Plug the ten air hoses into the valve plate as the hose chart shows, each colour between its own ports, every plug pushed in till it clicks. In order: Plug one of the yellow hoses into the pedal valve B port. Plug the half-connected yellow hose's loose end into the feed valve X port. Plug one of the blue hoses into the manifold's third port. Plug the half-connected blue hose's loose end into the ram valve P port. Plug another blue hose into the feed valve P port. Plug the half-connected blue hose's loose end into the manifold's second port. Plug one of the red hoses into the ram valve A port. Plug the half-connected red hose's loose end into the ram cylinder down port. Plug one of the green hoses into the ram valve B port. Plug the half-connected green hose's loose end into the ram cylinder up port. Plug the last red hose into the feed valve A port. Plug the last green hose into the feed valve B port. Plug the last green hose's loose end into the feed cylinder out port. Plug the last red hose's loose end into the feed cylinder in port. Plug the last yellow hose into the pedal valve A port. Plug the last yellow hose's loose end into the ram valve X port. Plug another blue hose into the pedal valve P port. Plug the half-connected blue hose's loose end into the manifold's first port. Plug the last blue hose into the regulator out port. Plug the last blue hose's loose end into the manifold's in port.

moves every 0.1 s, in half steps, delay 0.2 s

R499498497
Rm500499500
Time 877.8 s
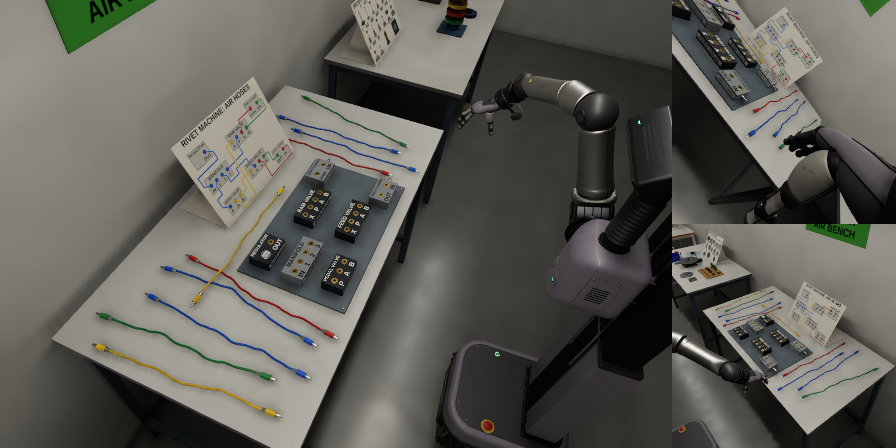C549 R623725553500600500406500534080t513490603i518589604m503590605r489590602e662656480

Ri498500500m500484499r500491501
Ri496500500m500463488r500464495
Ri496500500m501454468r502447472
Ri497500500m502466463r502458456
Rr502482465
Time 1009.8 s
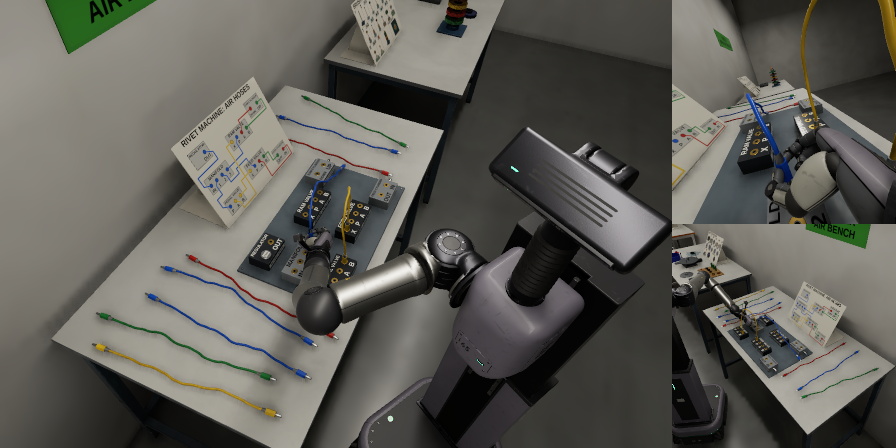C549 R493757466443547568578503563003t515528590i516547591m506538552r492537546e503691364

hold
hold
hold
hold
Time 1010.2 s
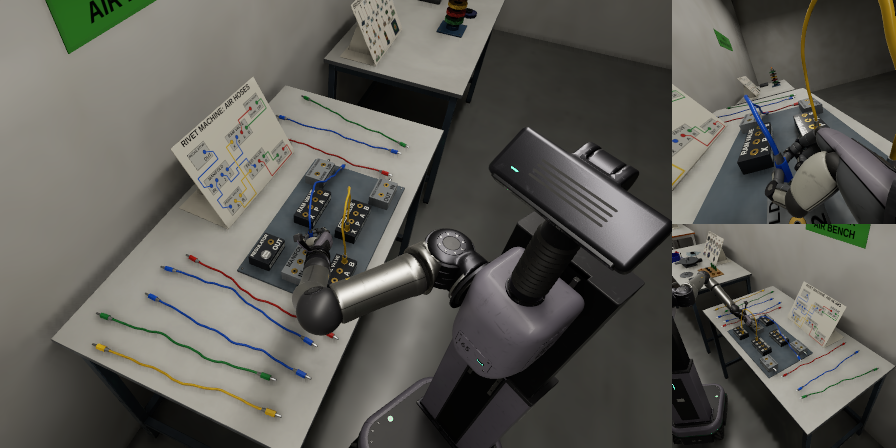C549 R493757466443547568578503563003t515527590i516547591m506538552r492537546e503691364

hold
hold
hold
hold
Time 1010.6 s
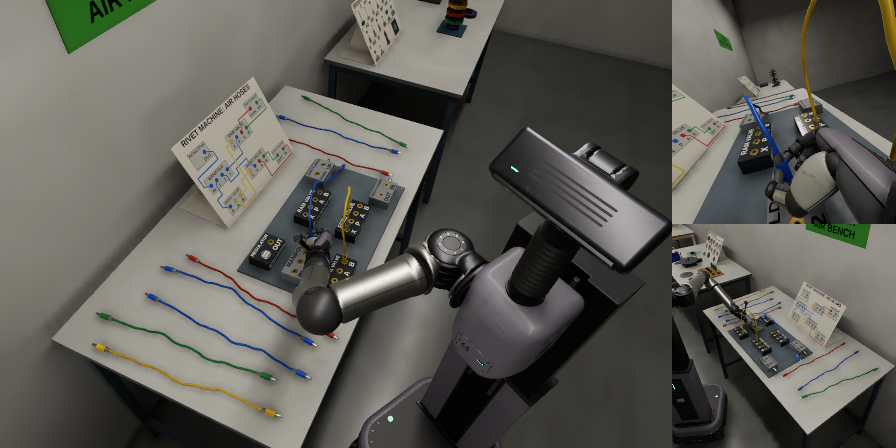C549 R493757466443547568578503563003t515527590i516547591m506538552r492537546e503691364

hold
hold
hold
hold
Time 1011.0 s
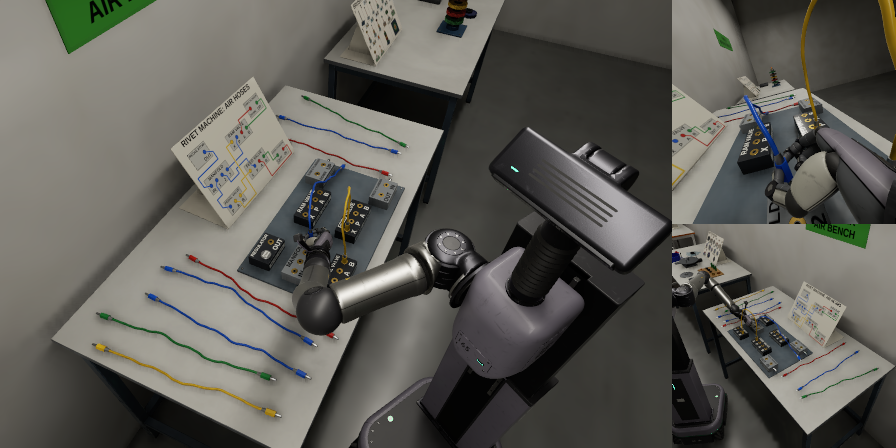C549 R493757466443547568578503563003t515527590i516547591m506538552r492537546e503691364

hold
hold
hold
hold
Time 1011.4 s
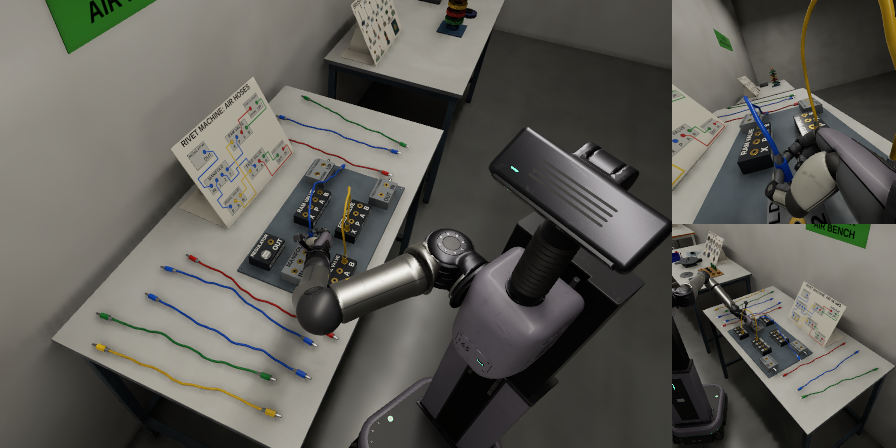C549 R493757466443547568578503563003t515527590i516547591m506538552r492537546e503691364

R505500503502500497500
R509502508506500494500
R509508508
R507512504
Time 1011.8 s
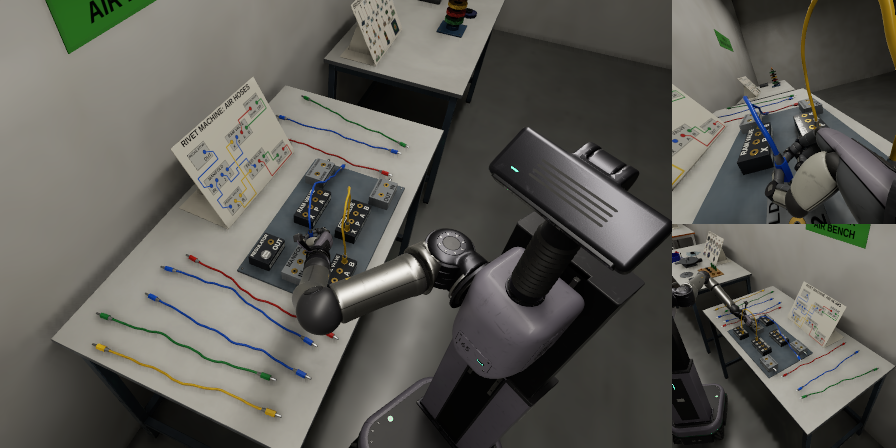C549 R493758467444547568578501563003t515527590i516547591m506538552r492537546e502691364

R503512502
R502510501
R503508502
R505506503t501512494i502489493r500499501
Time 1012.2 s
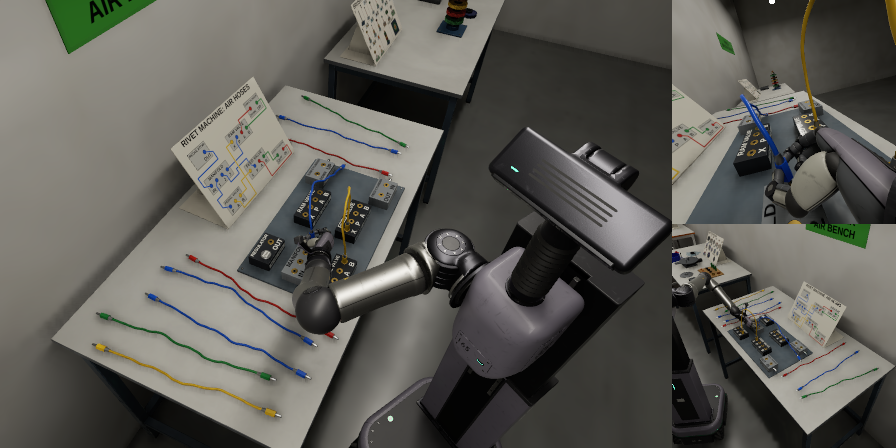C549 R494760467444547569578500563003t515527590i516547591m506538552r492537546e502693366

hold
R503502499
R498502492
R496504486
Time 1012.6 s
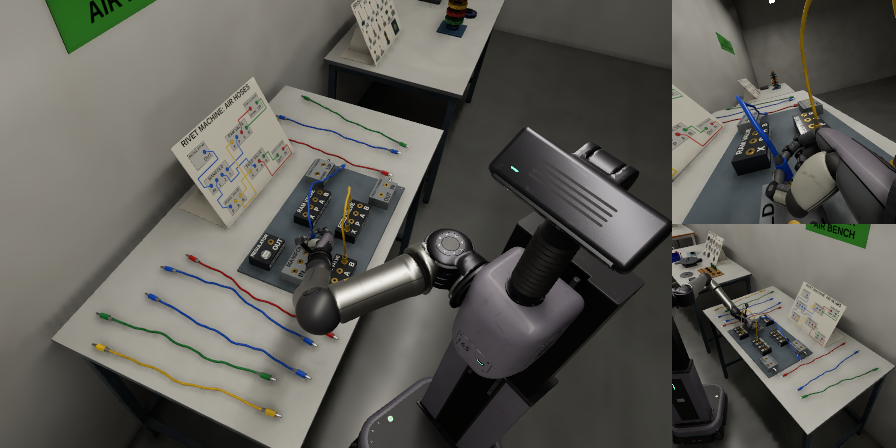C549 R494761468444547569578500563002t514528590i517547591m506538552r492536547e502695366

R496504486
Rt503513494i501488493
Rt503516492i501486491
Rt504519490i502484489
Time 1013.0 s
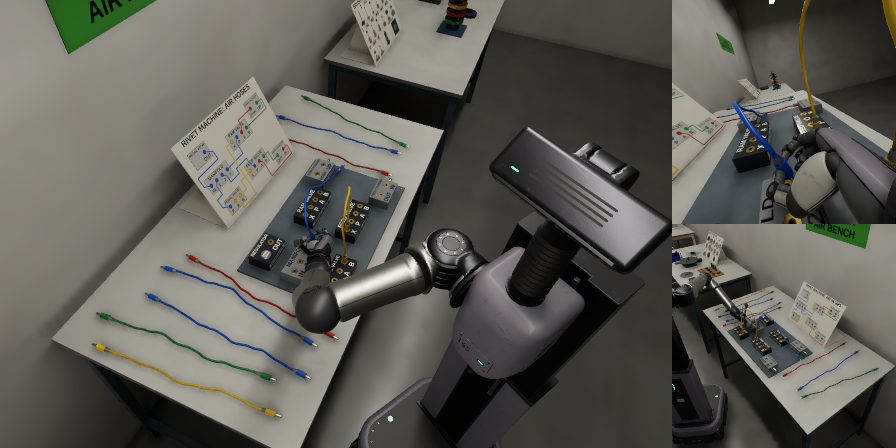C549 R494761466445546569578499563002t513528590i516547591m506538552r492536547e502693366

R500504496t505521487i504482486
Rt505523485i504480484
Rt506525483i505478482
hold
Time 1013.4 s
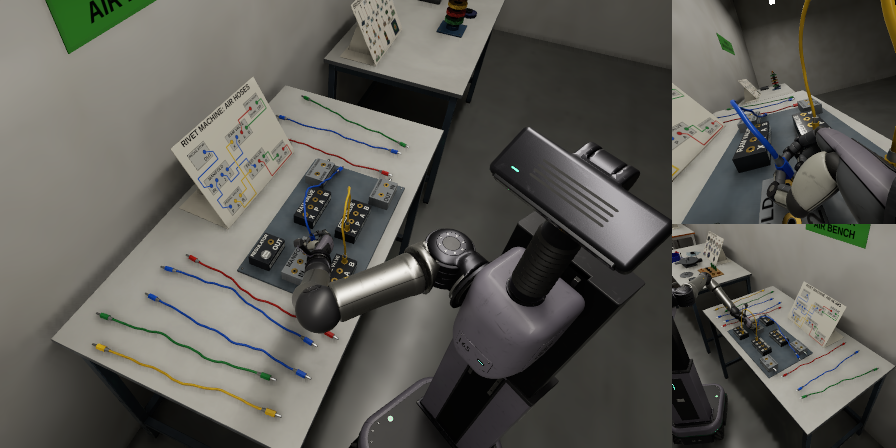C549 R493761466445547569578499563001t513529589i516547590m506538552r492536547e502693366

hold
hold
R499498497
R501492498
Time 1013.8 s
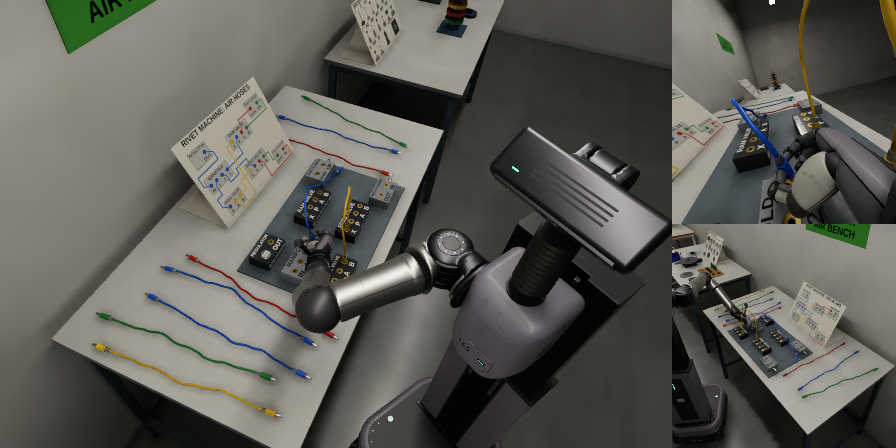C549 R494761466445546569578499563001t513529589i516547590m506538552r492536547e502693366

R501488498
R502482501t506523485i505479484
R502482501t505519488i504482487m500500499r500501499
R502482501t505515492i503486491
